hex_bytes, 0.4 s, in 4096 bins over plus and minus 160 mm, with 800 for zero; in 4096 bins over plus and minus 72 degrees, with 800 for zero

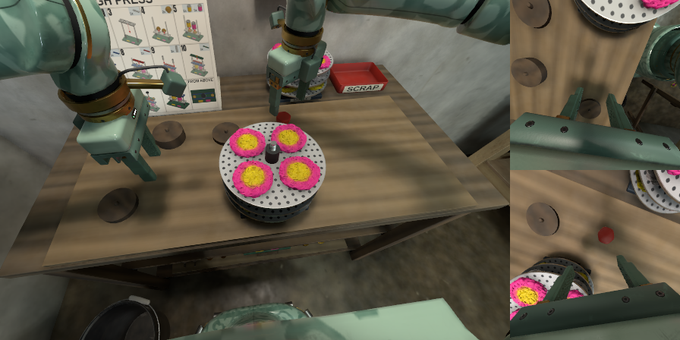R 76 297 389, -3 100 3, 77 0 64, 78. L -184 285 206, 0 100 0, 13 0 -99, 44. Base. Head -7 56. Camera 429, 0 83 56, 100 0 0

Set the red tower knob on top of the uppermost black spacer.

9269699E78227CC38B5998008008008008008009A3800800800800800
